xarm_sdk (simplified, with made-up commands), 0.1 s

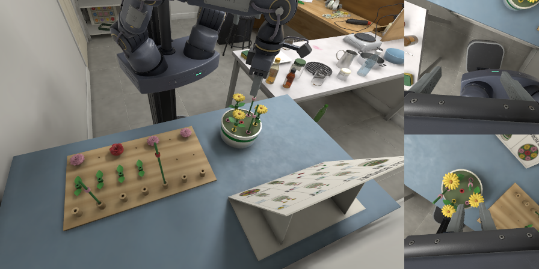R 572 -17 272, 2 1 -100, 49 -87 0, 26. L 296 194 350, 0 0 -100, 0 -100 0, 110. Camera 863 -456 632, -49 41 -76, 59 81 6
right.set_servo_cartesian([571.9, -16.7, 272.3, 180.0, -1.3, 29.5])
right.set_gripper_position(202)
left.set_servo_cartesian([296.4, 193.8, 350.4, 180.0, 0.1, 0.0])
left.set_gripper_position(850)

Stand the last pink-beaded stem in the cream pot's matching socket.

right.set_servo_cartesian([550.6, -56.0, 268.3, 180.1, -1.3, 29.1])
left.set_servo_cartesian([296.1, 193.3, 350.6, 180.0, 0.1, 0.0])
